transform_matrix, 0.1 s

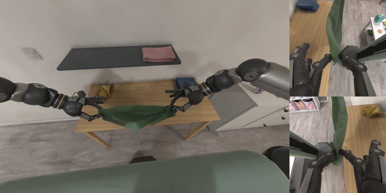R 383 -186 337, 0 70 -71, 100 0 0, 1, tips 0 -10 146, 23 88 141, 0 9 148, -23 78 145. L 379 186 337, -1 -70 -71, -100 0 1, 0, tips 0 10 146, 23 -78 145, 0 -8 148, -23 -78 145. Base. Head -6 52. Camera 128 -8 765, 61 -6 -79, -10 -99 0
right matrix: 0.002 1.000 -0.001 0.383 0.713 -0.001 0.701 -0.186 0.701 -0.002 -0.713 0.337; gripper: 0.001; thumb: 0.000 -0.010 0.146; index: 0.023 0.088 0.141; middle: 0.000 0.009 0.148; ring: -0.023 0.078 0.145
left matrix: 0.007 -1.000 -0.005 0.379 -0.714 -0.001 -0.700 0.186 0.700 0.009 -0.714 0.337; gripper: 0.000; thumb: 0.000 0.010 0.146; index: 0.023 -0.078 0.145; middle: 0.000 -0.008 0.148; ring: -0.023 -0.078 0.145
base: 0.000 0.000 0.000
head: -0.105 0.908

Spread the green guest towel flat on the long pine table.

right matrix: 0.010 1.000 0.003 0.376 0.725 -0.010 0.688 -0.187 0.688 -0.005 -0.726 0.309; gripper: 0.000; thumb: 0.000 0.018 0.129; index: 0.023 0.089 0.140; middle: 0.000 -0.033 0.119; ring: -0.023 0.077 0.145
left matrix: 0.000 -1.000 -0.011 0.375 -0.726 0.007 -0.688 0.185 0.688 0.008 -0.726 0.309; thumb: 0.000 -0.019 0.130; index: 0.023 -0.077 0.145; middle: 0.000 0.033 0.119
head: -0.103 0.906
